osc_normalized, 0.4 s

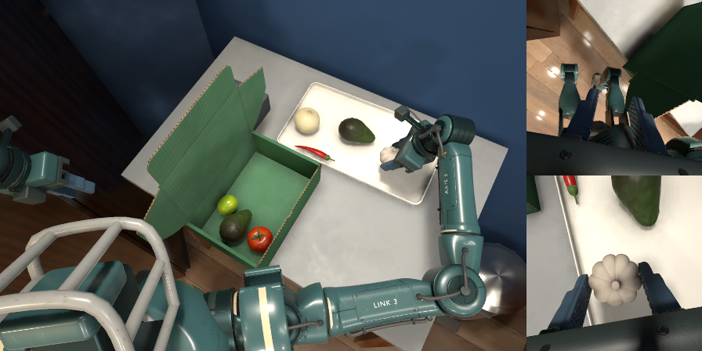R 394 -556 87, 27 32 -91, 77 -64 1, 55. L 312 104 334, 9 -28 -95, -8 -96 28, 36. Base. Camera -13 -271 946, 43 4 -90, -12 -99 -10

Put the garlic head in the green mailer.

[-0.018, 0.355, 0.375, 0.004, 0.004, 0.272, 0.06, 0.000, 0.000, 0.000, 0.000, 0.000, 0.000, 0.35, 0.000, 0.000, 0.000]
